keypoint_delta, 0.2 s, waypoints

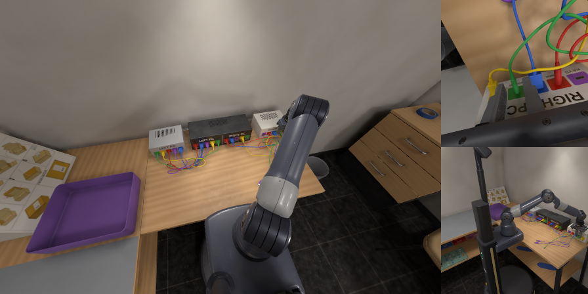R 395 701 657, -4 99 15, -97 0 -26, 27. Base. Head -12 53. Camera 770, 0 80 61, 100 0 0

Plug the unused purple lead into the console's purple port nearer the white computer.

R491480465508500516479500470
